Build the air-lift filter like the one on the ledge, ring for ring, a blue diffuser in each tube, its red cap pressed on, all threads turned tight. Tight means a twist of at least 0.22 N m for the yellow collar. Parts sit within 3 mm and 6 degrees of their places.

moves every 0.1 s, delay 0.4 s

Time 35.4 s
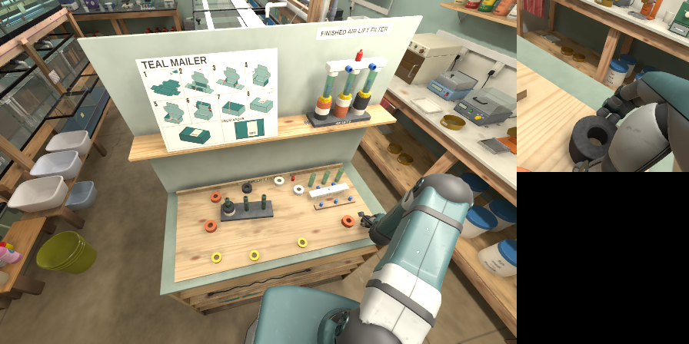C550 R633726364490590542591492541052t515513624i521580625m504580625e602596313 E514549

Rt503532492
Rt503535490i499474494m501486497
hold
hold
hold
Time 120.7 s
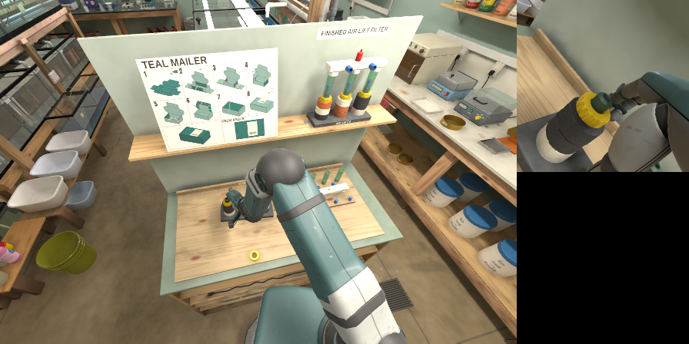C550 R473706372487597522451474583082t515499624i521598625m504594626e512579313 E514549

R503500494
Ri502496500
hold
Ri502499501
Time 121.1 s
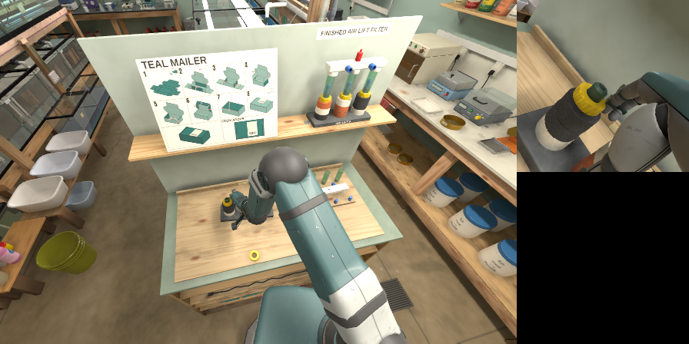C550 R476706370487597522452474584080t515499624i519594625m504594626e513578314 E514549

R499500497i502500501
R500500494i502501501
R502499491i503500500
R501499489i503500500
R500500489
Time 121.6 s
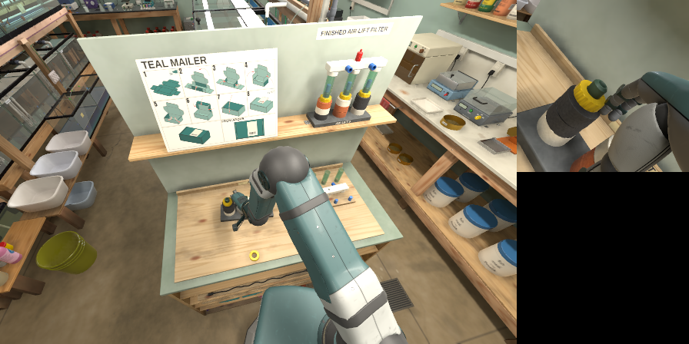C550 R477706370487597522452474584078t515499624i520591626m504594626e513578314 E514549

R498500489500498500500
R496500489i502501500
R494500489500498500500
R493499491501497500500i502502500
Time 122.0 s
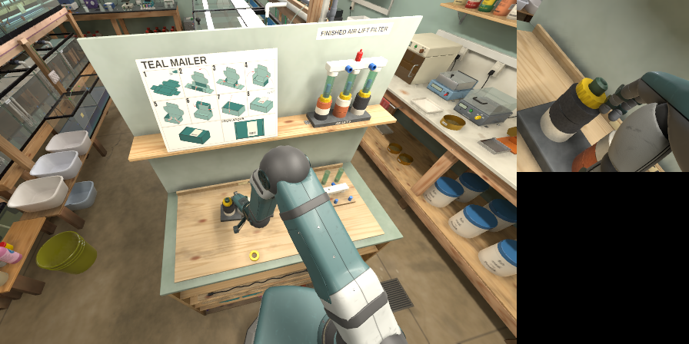C550 R478706367487597522453474584079t515499624i521592626m504594626e513577313 E514549

R492499493
R491499494500498500500i501504499
R491500495500498500500
R491500496500498500500i500504499
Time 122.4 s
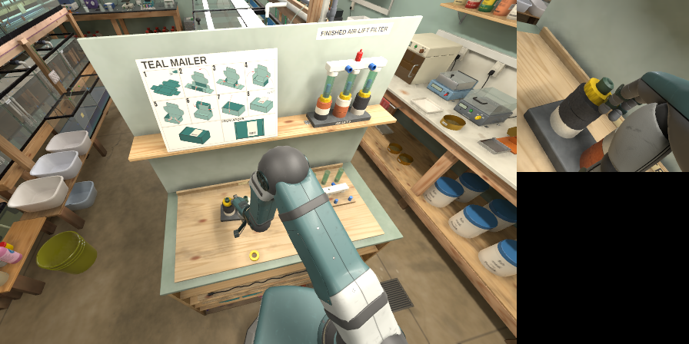C550 R478706363487597522451474584079t515499624i521592626m504594626e512576312 E514549

R492500496500498500500i500504499m501501499
R492500496500498500500
R491500495500498499500i500503500
R490501496500497499500i499501500m502505500
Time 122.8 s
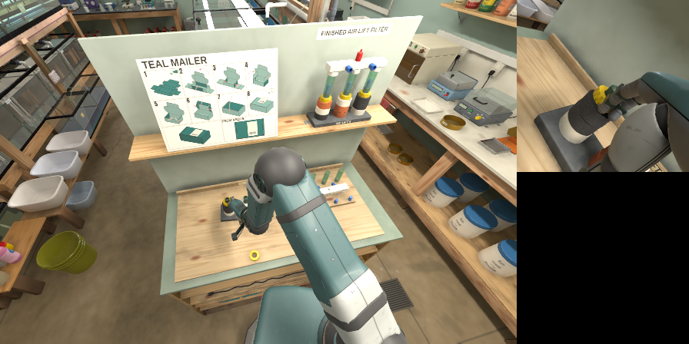C550 R475706361486596522449474582079t515499624i522593625m503593626e510576311 E514549

R489501497i499499501m502506500
R488501498499498500500i499498500m502507500
R488501501499498500500m502508500
R488501503m501509500
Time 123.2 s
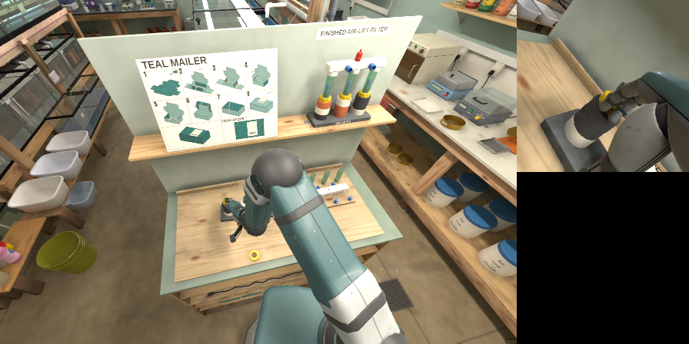C550 R472705359485596522447474580079t515499624i522597625m503590625e509576310 E514549

R489501505m500510500
R490500506500499500500
R491500507m499508500
R493500509m498506500
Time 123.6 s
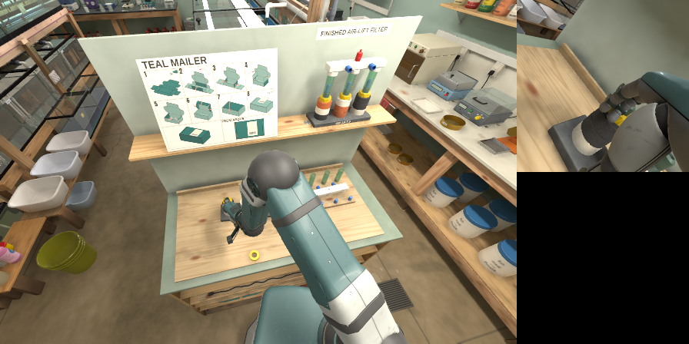C550 R469705358485597521445474579078t515499624i521595625m506590625e508576310 E514549

R495500509m498504500
R496500509m497501500
R498500509m498499500
R499500510500501500500m498497500
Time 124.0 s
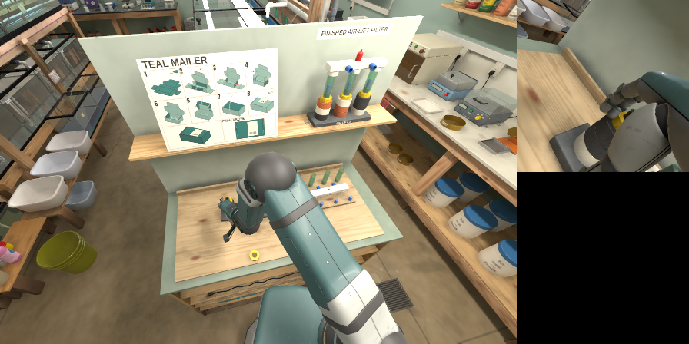C550 R465706360485596521444474578082t515499624i521595625m506597625e507577309 E514549

R501500509m498496500
R502500509500501500500m499496500
R503500508500502500500m499496500
R505500508m499496500
